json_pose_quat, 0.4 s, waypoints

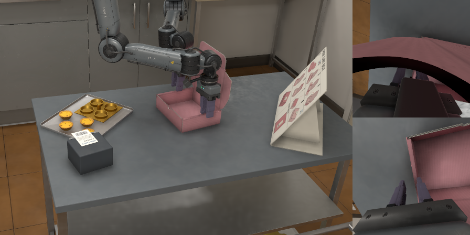R 438 -121 74, 7 -5 -100, -84 53 -8, 31. L 238 8 74, -8 4 -100, 84 -54 -9, 30. Base. Camera 1052 -1631 1006, -38 77 -51, 88 47 6
{"right": {"position": [0.438, -0.121, 0.074], "rotation": [0.018, -0.481, 0.876, -0.037], "gripper": 0.031}, "left": {"position": [0.238, 0.008, 0.074], "rotation": [0.039, -0.876, -0.479, 0.024], "gripper": 0.030}, "base": [0.000, 0.000, 0.000]}

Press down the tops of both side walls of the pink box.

{"right": {"position": [0.439, -0.121, 0.059], "rotation": [0.020, -0.481, 0.876, -0.036], "gripper": 0.030}, "left": {"position": [0.238, 0.008, 0.060], "rotation": [0.039, -0.876, -0.480, 0.023]}}
